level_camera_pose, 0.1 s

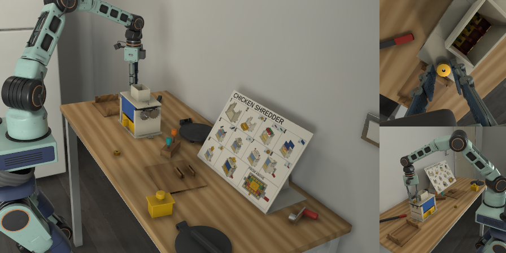R -209 653 1772, 1 100 0, -14 0 -99, 32. Base. Camera 827, 3 43 90, 100 -7 0
R448663693501600500486500401032 B500500500

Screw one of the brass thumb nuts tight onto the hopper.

R448663693500600499534499406032
